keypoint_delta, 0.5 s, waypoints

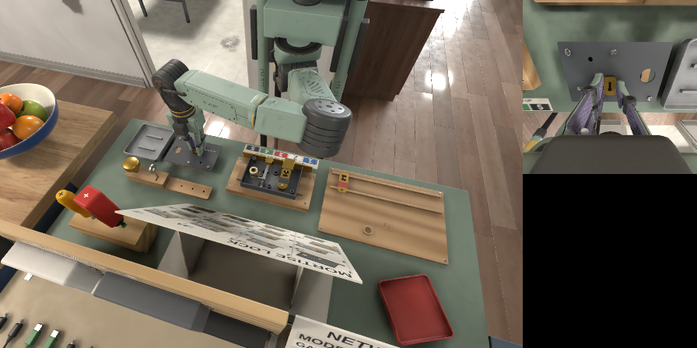R -215 647 522, 0 100 0, -96 0 28, 20. Base. Camera 687, -2 84 54, 100 2 0

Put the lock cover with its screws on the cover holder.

R500501500514500496487500504 B500500500
